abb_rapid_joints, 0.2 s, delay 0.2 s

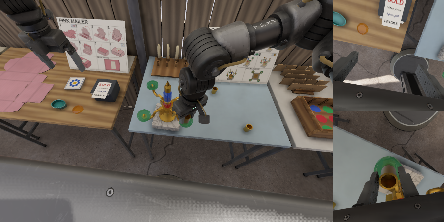R joints 105 4 -104 120 -72 6 166, 392 -37 175, 1 0 -100, -63 78 0, 37. L joints -37 134 37 108 -70 29 140, 474 421 314, 0 0 -100, 0 -100 0, 110. Torso joints 713. Base. Camera 120 9 635, 54 7 -84, 12 -99 0
T_ROB_R: MoveAbsJ [105.0,4.2,-103.7,119.7,-71.8,6.4,166.0], vmax, fine, tool0;
T_ROB_R: g_MoveTo 36.6;
T_ROB_L: MoveAbsJ [-36.6,133.7,36.6,107.6,-70.3,29.2,139.7], vmax, fine, tool0;
T_ROB_L: g_MoveTo 110.0;
Set_torso [712.6];
Set_base [0.0,0.0,0.0];

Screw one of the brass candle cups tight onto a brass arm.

T_ROB_R: MoveAbsJ [106.1,4.0,-104.9,119.2,-70.2,7.6,140.8], vmax, fine, tool0;
T_ROB_L: MoveAbsJ [-36.7,133.7,36.6,107.6,-70.3,29.2,139.6], vmax, fine, tool0;
